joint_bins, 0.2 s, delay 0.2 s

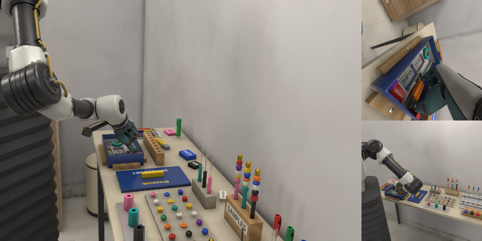R joints -43 34 118 13 -31 -34, 262 -364 32, 31 -44 -84, 70 71 -11, 37, tips 14 11 124, 15 81 125, 6 45 63, -10 42 57, -22 42 52. Torso joints 433. Base. Camera -676 -973 494, 87 40 -29, 43 -90 5

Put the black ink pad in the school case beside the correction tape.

140 117 135 124 91 114 96 128 128 128 128 128 128 128 128 130 128 128 130 128 128 128 128 128 128 128
